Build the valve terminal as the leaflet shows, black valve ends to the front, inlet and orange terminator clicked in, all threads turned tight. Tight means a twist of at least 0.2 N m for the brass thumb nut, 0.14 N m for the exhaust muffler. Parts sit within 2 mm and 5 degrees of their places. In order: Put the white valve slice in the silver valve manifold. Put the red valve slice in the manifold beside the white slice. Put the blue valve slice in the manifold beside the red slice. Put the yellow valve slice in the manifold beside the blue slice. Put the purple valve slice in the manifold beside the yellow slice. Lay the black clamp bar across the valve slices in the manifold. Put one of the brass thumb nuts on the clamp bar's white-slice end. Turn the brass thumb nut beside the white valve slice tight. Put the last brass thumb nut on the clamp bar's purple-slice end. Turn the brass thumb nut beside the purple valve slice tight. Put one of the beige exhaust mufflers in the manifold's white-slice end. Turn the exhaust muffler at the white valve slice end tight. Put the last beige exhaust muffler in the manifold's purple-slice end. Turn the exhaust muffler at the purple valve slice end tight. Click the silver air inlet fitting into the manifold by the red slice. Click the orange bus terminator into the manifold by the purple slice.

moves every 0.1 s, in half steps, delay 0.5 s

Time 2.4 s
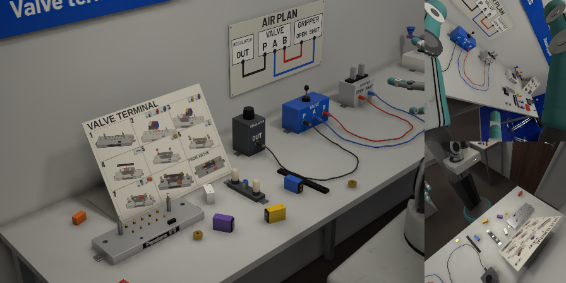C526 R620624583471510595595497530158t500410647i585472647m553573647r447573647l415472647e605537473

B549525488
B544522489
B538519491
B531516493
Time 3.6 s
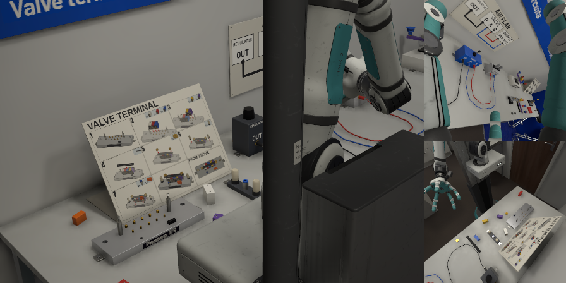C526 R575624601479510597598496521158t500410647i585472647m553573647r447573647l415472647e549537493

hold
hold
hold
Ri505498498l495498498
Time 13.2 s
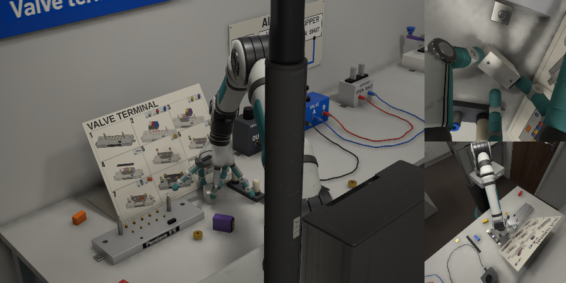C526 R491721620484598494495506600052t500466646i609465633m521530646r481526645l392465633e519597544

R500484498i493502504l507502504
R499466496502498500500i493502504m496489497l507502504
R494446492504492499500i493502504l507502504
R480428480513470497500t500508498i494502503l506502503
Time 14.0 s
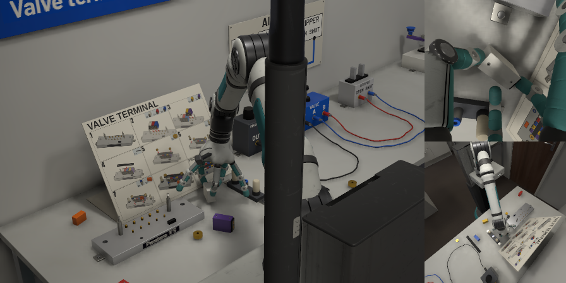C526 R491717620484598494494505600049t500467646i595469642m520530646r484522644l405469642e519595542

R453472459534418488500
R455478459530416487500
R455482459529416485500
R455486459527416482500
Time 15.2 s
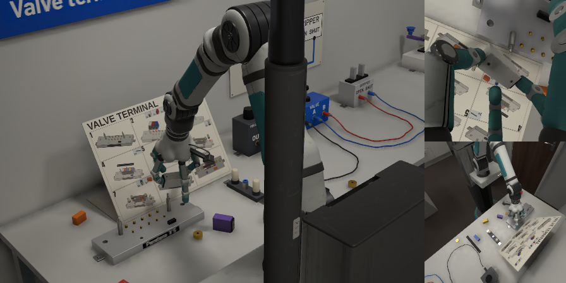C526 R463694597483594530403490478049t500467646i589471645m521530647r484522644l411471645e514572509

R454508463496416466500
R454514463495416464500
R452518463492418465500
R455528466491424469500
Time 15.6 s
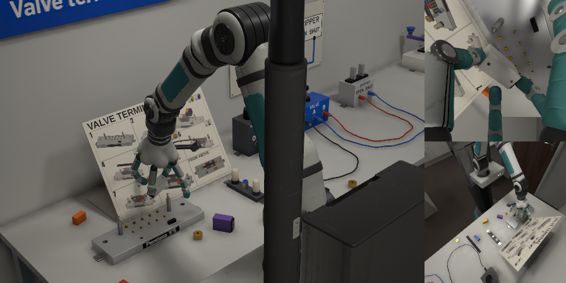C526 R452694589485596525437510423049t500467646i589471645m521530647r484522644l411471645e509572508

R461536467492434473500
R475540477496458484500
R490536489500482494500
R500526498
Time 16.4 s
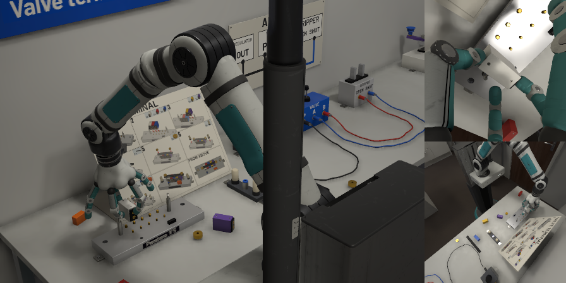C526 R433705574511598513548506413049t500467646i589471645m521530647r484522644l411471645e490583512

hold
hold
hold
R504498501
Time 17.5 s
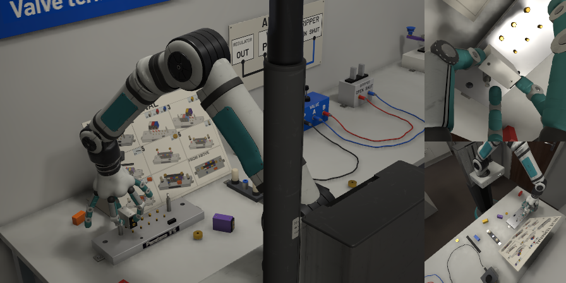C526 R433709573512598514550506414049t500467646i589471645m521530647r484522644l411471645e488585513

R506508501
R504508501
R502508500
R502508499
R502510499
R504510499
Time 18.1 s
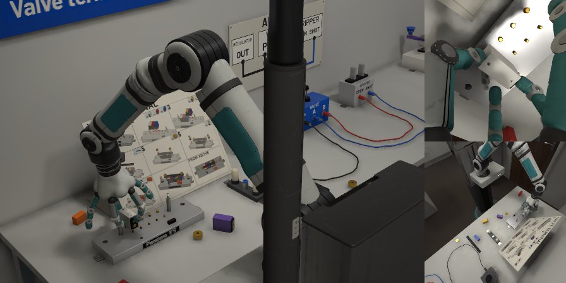C526 R434710574513598512550504413049t500467646i589471645m521530647r484522644l411471645e487586514

R504506501
R504502501
hold
R502500499
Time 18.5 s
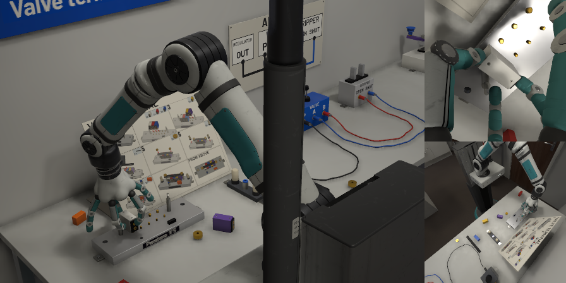C526 R433713574513598512550504413049t500467646i589471645m521530647r484522644l411471645e487587515

hold
Rt500504499m496493498
Rt500501500m499499500
Rt500499500m500501500
Rr499501500
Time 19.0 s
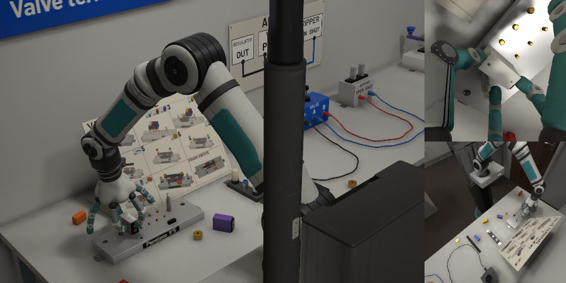C526 R434714574513598512550504413048t500467646i589471645m521530647r484522644l411471645e486588515

Rt500499500m501500500
Rt500499500m501501500r499502500
Rt500496500m503503500r497504501
Rt500494500i511497494m504504500r495507502l489497494
Ri513496492m503502500r494508502l487496492
Ri513496492m501500500l487496492
R502492500i512496492m499498500r497504501l488496491
R502484500i509497494l491497493
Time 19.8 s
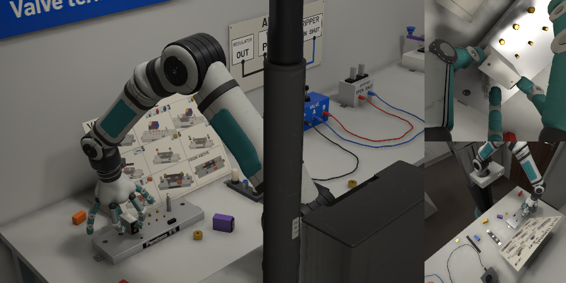C526 R434714574513598512550504413053t500465646i589471645m522532647r483523644l411471645e486588515

R502470499i508497494r499502501l493497495
R504456493501502504500i505498495l496498497
R507454465504514517500l496499497
R511458433508528535500t500499500m501501500r499501500
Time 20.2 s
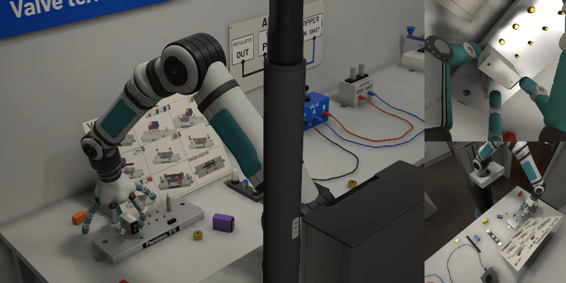C526 R434714574513598512550504413065t500459646i603467637m525535647r477531646l397467637e486588515

R513468408506540547500t500497500i504499496m502502500r498503500
R515480394503548552500i504499496
R514492390494552540500
R512498388486552523500
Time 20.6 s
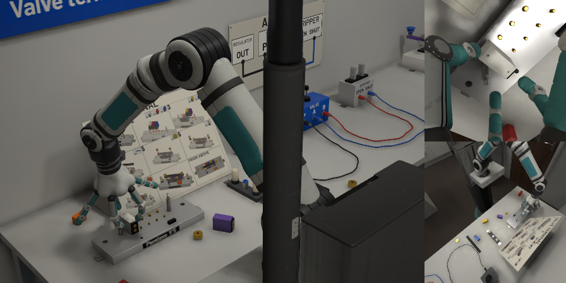C526 R433707572510599513548506413065t500459646i611464631m524533647r476533647l390464631e488585513

R508506388482552506500
R507512392481550495500
R506520398483544494500
R507528409489538495500
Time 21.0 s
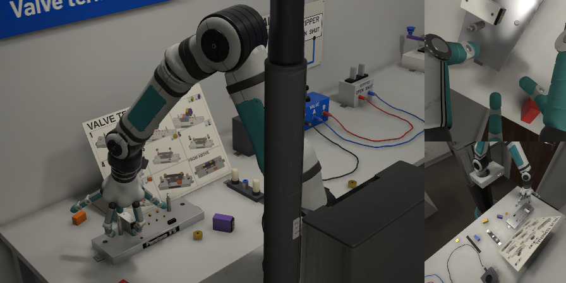C526 R435702552481597518513521403070t500457646i609465632m525535647r475535647l388464630e503571498

R508532430492526498500
R506530454496514501500
R505522474
R503514488
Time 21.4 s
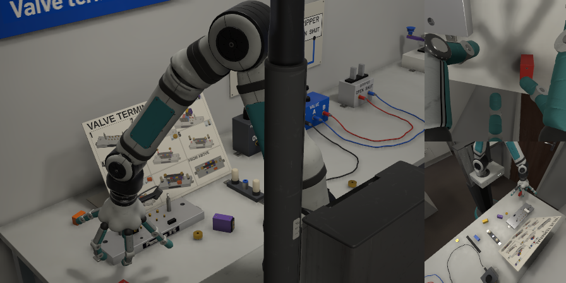C526 R437704527484598514474509404071t500456646i609465633m526535647r474536647l388464630e509567488

R501506494498500500500
hold
R502498500
hold
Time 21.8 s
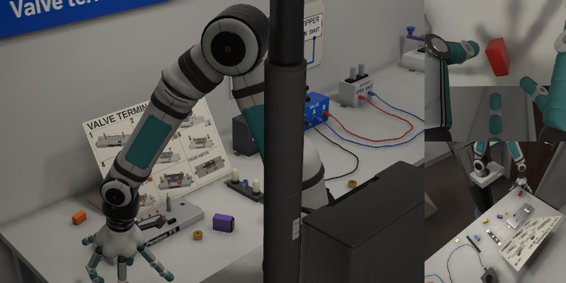C526 R438710514487598512458506409071t500456646i609465633m526535647r474536647l388464630e505568485

hold
R502504500
R502514500
R502526500
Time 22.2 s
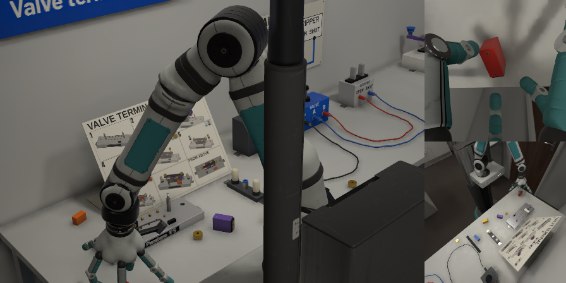C526 R438712513487598512458505409071t500456646i609465633m526535647r474536647l388464630e504568485

R504536501t500501500m499498500r501499500
R504532501t500504500m497496500r503496500
R504522501t500508500m495493500r505493500
R502510499t500510500m496495500r506491500
R502502499t500505500m496495500r503495500
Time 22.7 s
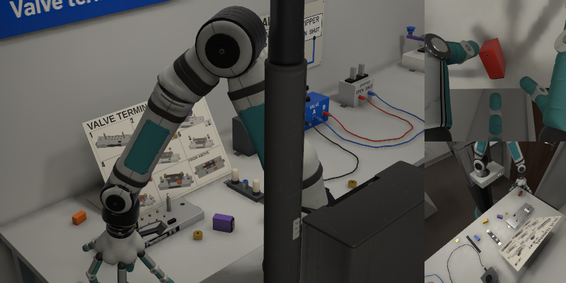C526 R438713513487598512458505409071t500456646i609465633m526535647r474536647l388464630e502569486

Rt500505500m497496500r499500500
Rt500503499i503499497m498497499r502497499
Rt500506497i501499499m497496497r504494497l504501504
Rt500508496i497501502m496494497r507490496l506502505
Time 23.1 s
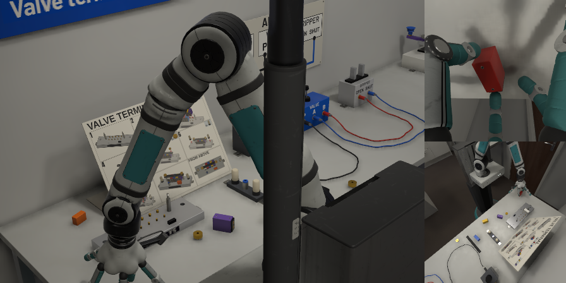C526 R438721513487599511458505409061t500462646i609465633m522531647r478531647l388464630e496572488

Ri495501504
Rt500508498i494502504l506502505
Rt500508498i496501503r505489497l506502505
R502494500l506502505
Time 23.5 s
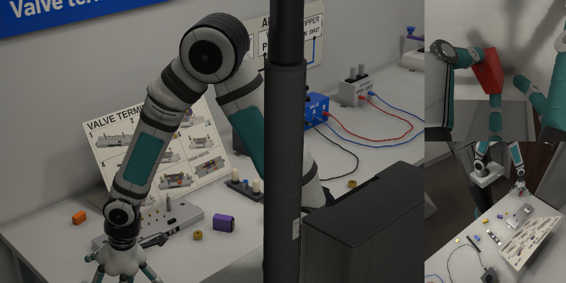C526 R438721513487598512458505409054t500466647i609465633m519527647r478530647l388464630e496572488

R502486500m499499499l506502504
R503468503500502500500
R504448507500508502500
R505436520494532507500t500508497i501500500r505488496l504501502
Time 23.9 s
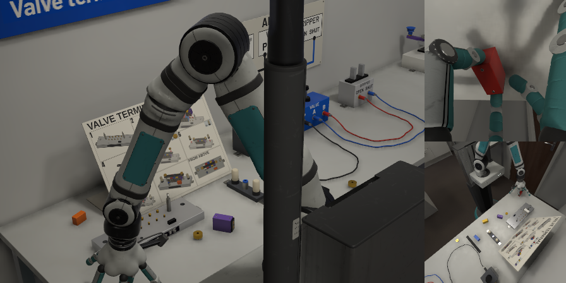C526 R438721513487598511458505409048t500467646i602467638m516521644r480530647l394466635e496572488

R506432534489564512500l505501503
R505444545484582513500l506502503
R506458547484588514500i499500501
R506470547484590514500i497501502l503501502
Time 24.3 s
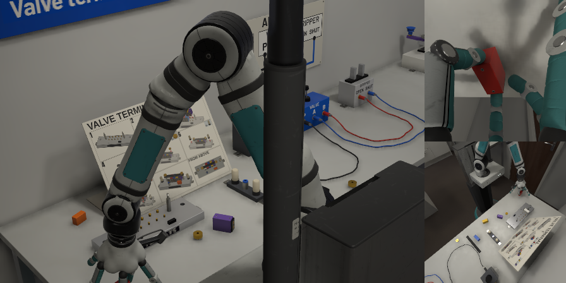C526 R438718513487599512457505410047t500467646i599468641m515520643r480530647l401468640e499571487

R507476545486590515500l504501502
R505480545488590515500i499500500
R505482545487590517500r504488496l501500500
R507486545485590517500i499500500l501500500
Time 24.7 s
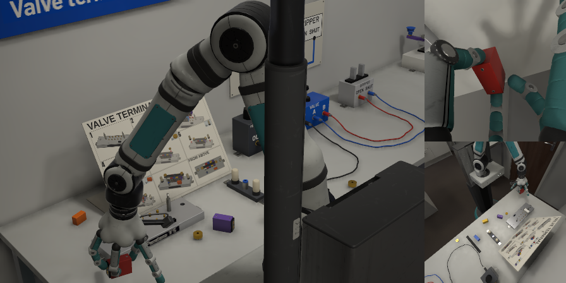C526 R438704520484598510424495435047t500467646i599468640m515520643r480530647l406469643e510567486

R507488545485590517500i497501502
R506490543485590517500i496502502
R506492543485590517500
R507492543485590517500
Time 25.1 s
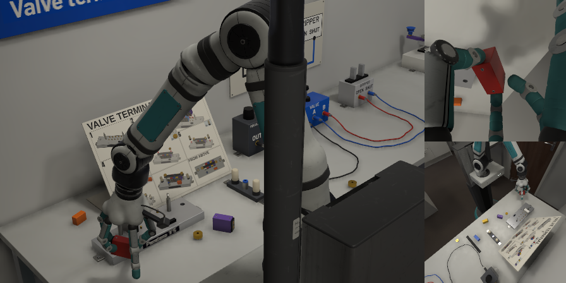C526 R439699530480597511402480499047t500467646i596469642m515520643r480530647l410471645e514566487

R507492543483588516500i497501501
R507494545481588518500
R505496545481590518500
R505498545480590515500
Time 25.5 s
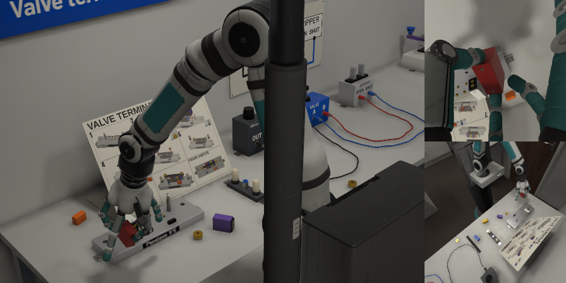C526 R440697540477596515428473563047t500467646i595469643m515520643r480530647l411471645e514566488

R505498545476588512500
R507500543472588511500
R506500543472588511500
R505500545471588507500
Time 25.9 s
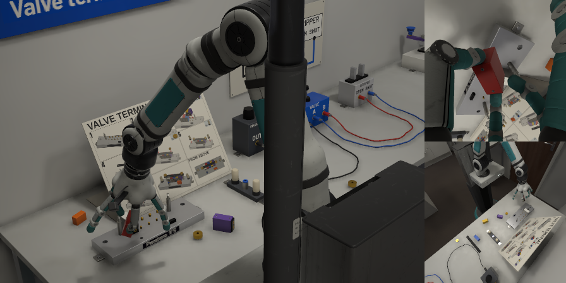C526 R440696550476595518488478597047t500467646i591471644m515520643r480530647l411471645e513566491

R505502545470588505500
R507504545468586502500
R507506545469586500500
R505508545469588498500
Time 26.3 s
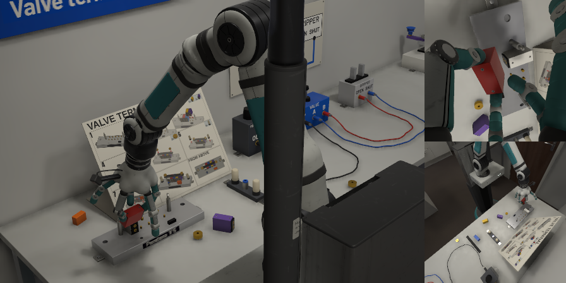C526 R441696559479596516554498584047t500467646i590471645m515520643r480530647l411471645e510568497

R505510545468586496500
R506518543473580493500
R506526541477572492500
R505532528485546494500
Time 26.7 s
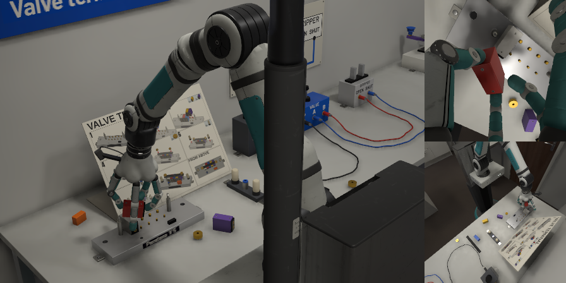C526 R442697569483598506594514531047t500467646i590471645m515520643r480530647l411471645e506573505

R503538511494518499500
R502532500
R502518499
R502508499
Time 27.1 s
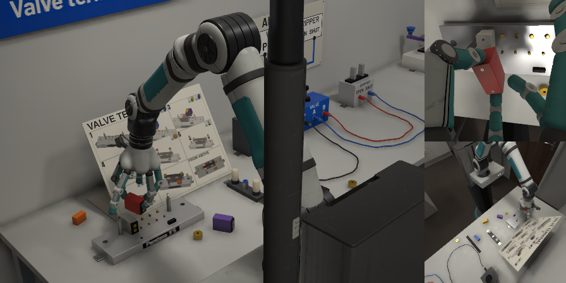C526 R442700579486599493593511465047t500467646i590471645m515520643r480530647l411471645e502579516

hold
hold
hold
hold
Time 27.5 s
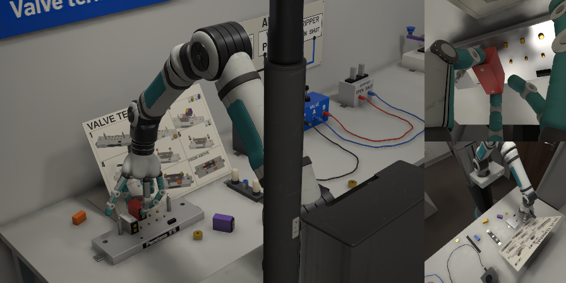C526 R443708582487598489584505445047t500467646i590471645m515520643r480530647l411471645e499585523

R501502496498500500500i499500501r505487495
R498506493
R497506495498500500500
R501506496498500500500
R502508499
R502510500
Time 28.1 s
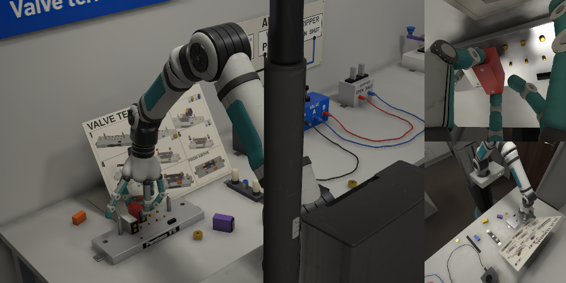C526 R443709582487598489584505446047t500467646i590471645m515520643r480530647l411471645e499585523

R502510500
R502508499
R502508499
R502506499
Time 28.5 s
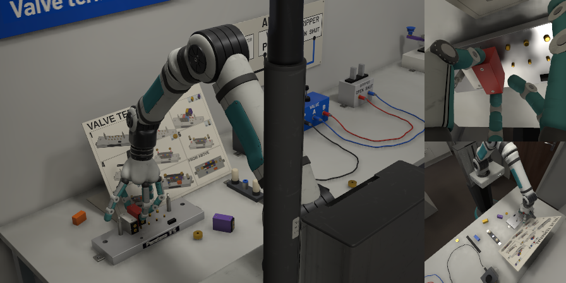C526 R442711581487598487584504446047t500467646i589471645m515520643r480529647l411471645e498586524

hold
hold
Rt500505498r503491497
Rt500502499r501497499
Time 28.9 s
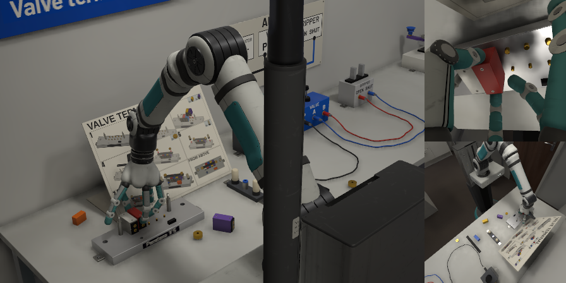C526 R442714581487598487584504446047t500467646i589471645m515520643r480529647l411471645e497588525

Rt500499500r500501500
Rm501501500
Rt500499500r499501500
Rt500499500m501502500
Rt500497500m502503500r498502500
Rt500494500i509497495m506508502r497503500l491497495
Rt500495500i513496492m507509502l487496492
R502496500i517494489m506508502r498501499l487496492
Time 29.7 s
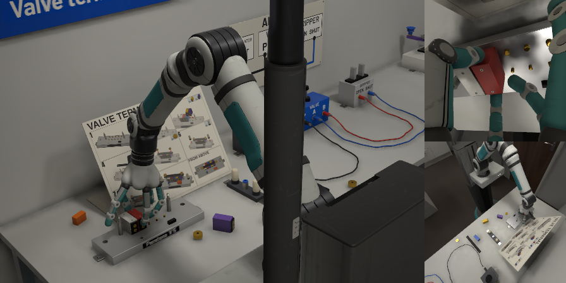C526 R442715581487598487584504446050t500464646i589471645m516521643r479531647l411471645e497588525

R502490500i513496491m504505502l488496492
R504480501i511497492l491497494
R506464501i507498494m501502501r500499500l492498494
R523456508504500501500l493498494
R557460521512502503500i502499498
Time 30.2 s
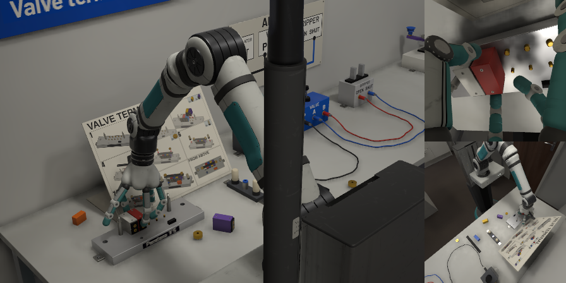C526 R442715581487598487584504446062t500459646i598468641m521528645r476534647l403468640e497588525

R589468533519504505500t500497500i503499497m502503500r498503500
R605478542528504503500i503499497r498503500
R613486543535504501500
R613490543537504499500
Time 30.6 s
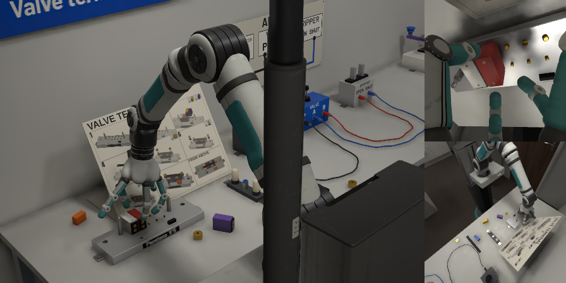C526 R443709582487598488584504446065t500459646i611464631m523532646r476533646l391465633e498586524

R612492545534504496500m501501500
R614496546529504493500
R614498546521504491500
R616500548511504490500
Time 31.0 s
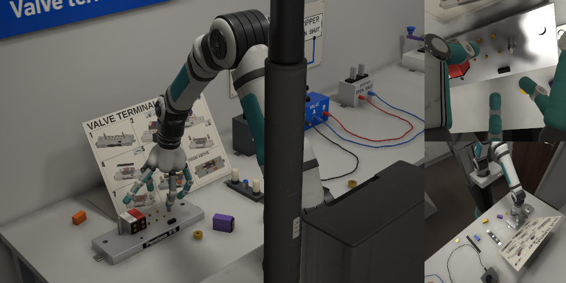C526 R462703590484599505582516445070t500456646i612464630m525535646r474535646l388464629e508578518

R617502551498504493500
R617504553487502495500
R615506552478500498500
R613508550468500502500
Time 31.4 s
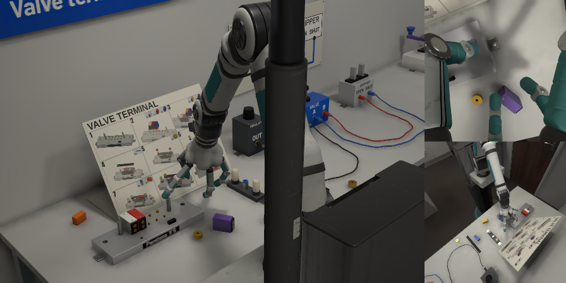C526 R487702601487595528581526448072t500456646i611464631m526536646r474536646l388464629e519573513

R613510550466500506500
R613514550465500509500
R607518548466500510500
R599522542475500508500
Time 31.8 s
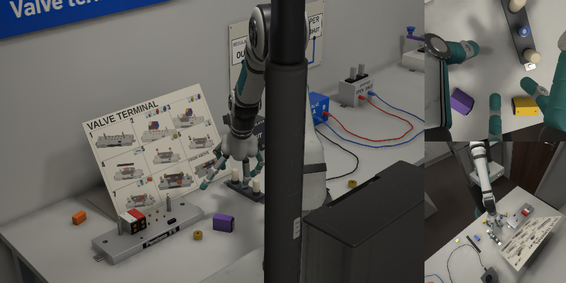C526 R512703612492597524581521446072t500456646i611464631m526536646r474536646l388464629e526575519

R582524534484500506500
R558522523491500504500
R536518513
R521510507
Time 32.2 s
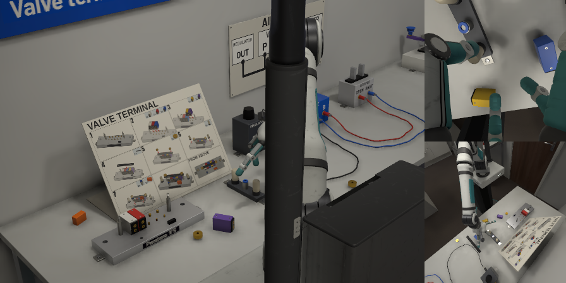C526 R536706623486599498581510442072t500456646i611464631m526536646r474536646l388464629e537587536

R510506502
hold
hold
hold
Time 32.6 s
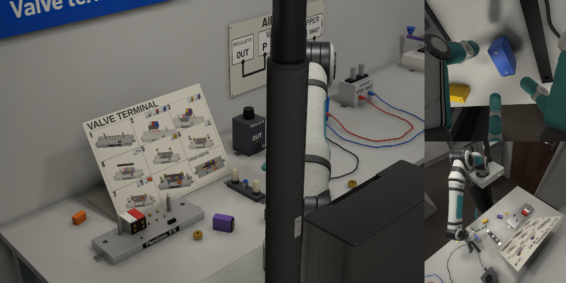C526 R553712630481597486580507441072t500456646i611464631m526536646r474536646l388464629e547604549

hold
hold
R497496495
hold
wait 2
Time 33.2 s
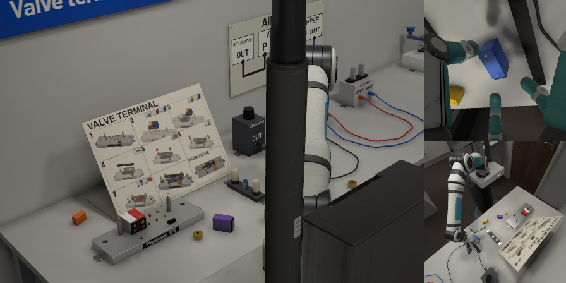C526 R554713630482597487580507441072t500456646i611464631m526536646r474536646l388464629e548606549

R501506496
R501514496500498500500
R500526498
R500532498500498500500t500501500m499499500r501499500
R501530496500498500500t500505500m497496500r503496500
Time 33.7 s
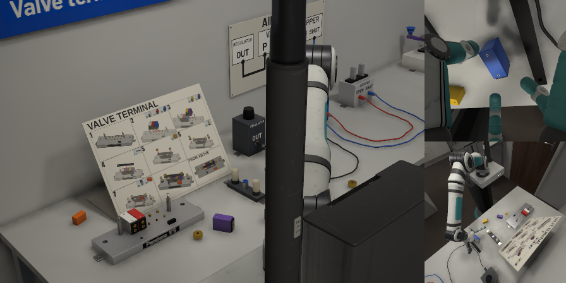C526 R554713630482597487580507441072t500456646i611464631m526536646r474536646l388464629e548605549

R500518498t500508500m495493500r505493500
Rt500510500m494491500r506491500
R499500498t500502500i501500499m499498500r501498500
Rt500505499i499500500m497496499r503496499l503501503
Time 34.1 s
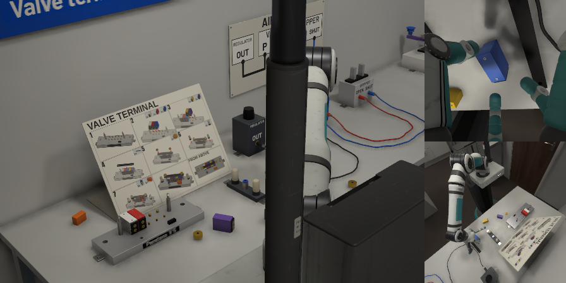C526 R554716630482597486581507442072t500456646i611464631m526536646r474536646l388464629e548607550

Rt500508497i496501503m496495498r504494497l505502505
Rt500509497i494502505m496494497r505493497l506502505
Rt500509497i495502504m496494498r506491497l506502505
Ri497501503l506502505
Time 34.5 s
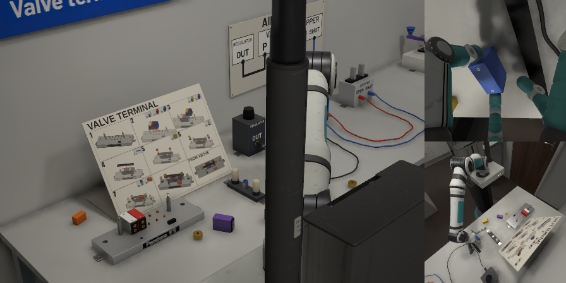C526 R554721630482597486581507442056t500464646i611464631m521529647r478530647l388464629e548609552

Ri498500501r505490497l506502505
R500496498i499500500l506502504
R500492498i498501501r505489497l506502504
R499482496i496502503l506502504
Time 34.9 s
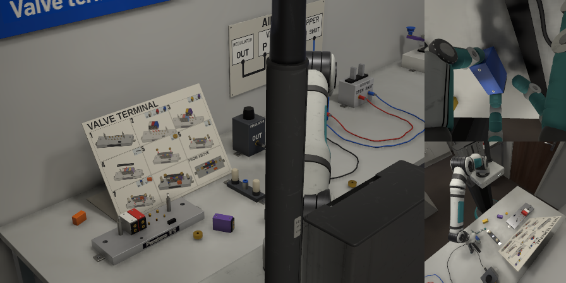C526 R554721630482597486581507442051t500466646i605466636m518525645r479530646l391465633e548609552

R495460495t500508498i494502503m499500500l507502504
R486440492502500499500
R458424479509500496500
R430418466518502492500t500508497i496501502r505488496l503501501
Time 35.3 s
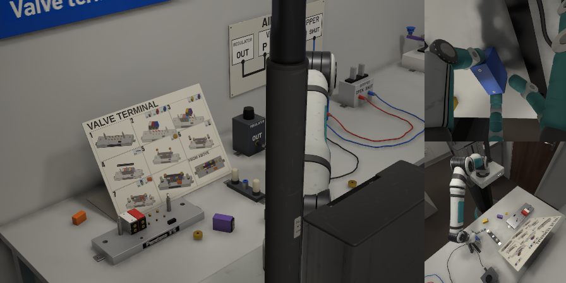C526 R554721630482597486581507442048t500467646i600467640m516521644r480530646l398467639e548609552

R410430456527504490500
R400448454534504488500i496501502l503501501
R393462450538504489500
R388468446537504493500
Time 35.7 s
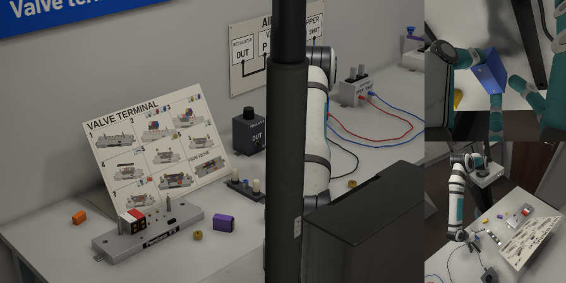C526 R552712629483598488581507442048t500467646i593470643m515521644r480530647l407470643e545600546

R384476445532504498500
R382482447525504500500
R382488447511502505500
R382492447498502510500
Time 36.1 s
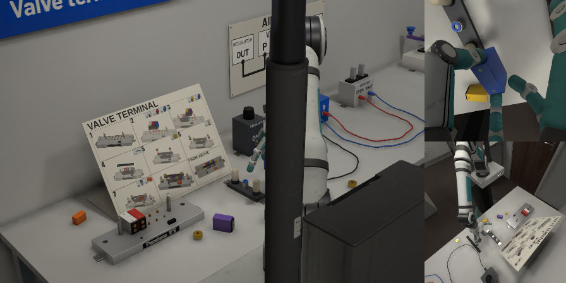C526 R535699622490599507581512442048t500467646i590471645m515521644r480530647l409471644e536583531

R382498451484500513500
R384502454472500513500
R384506454464500511500
R384510454460498510500
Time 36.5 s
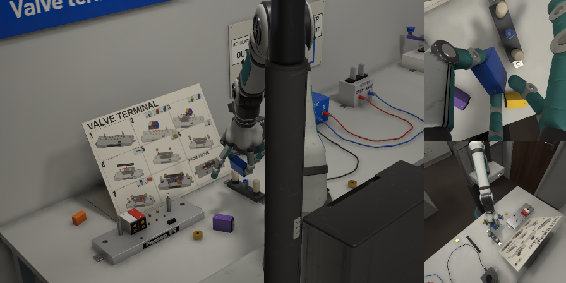C526 R509694611494595531579524444048t500467646i589471645m515521644r480530647l410471645e527572513

R389516457460498510500
R395524459463500507500
R414530465474500504500
R437534473485498502500
